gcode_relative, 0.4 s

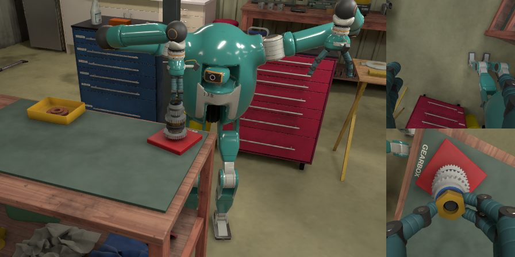R 434 -186 198, 0 0 -100, 99 15 0, 29, tips 0 -24 145, 12 23 146, -12 22 146. L 327 404 278, -1 0 -100, 0 -100 0, 126, tips 0 75 145, 12 -74 147, -12 -74 147. Base. Camera 1593 -147 698, -88 2 -48, 0 100 4

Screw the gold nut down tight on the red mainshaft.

T1 G91 G1 X-0.2 Y0.0 Z0.3 A-0.3 B0.1 C-48.5 S14.1
